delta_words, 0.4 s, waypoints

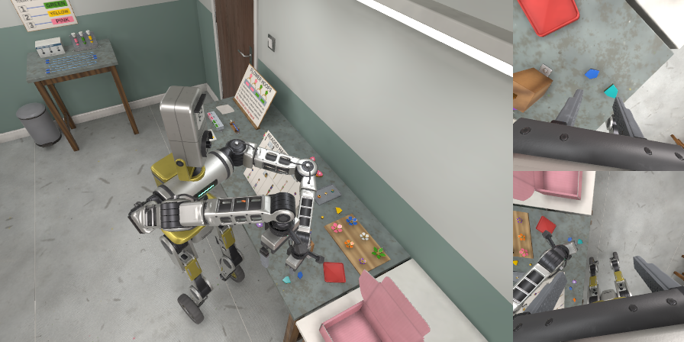R 67 830 459, 0 100 0, -68 0 -73, 110. L 166 1205 586, 0 100 0, -62 0 -78, 50. Base. Camera 1296, 0 73 68, 100 0 0

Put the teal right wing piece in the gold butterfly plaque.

R right 0 L left 30 down 44 near 19 tipaway 0 B500500500
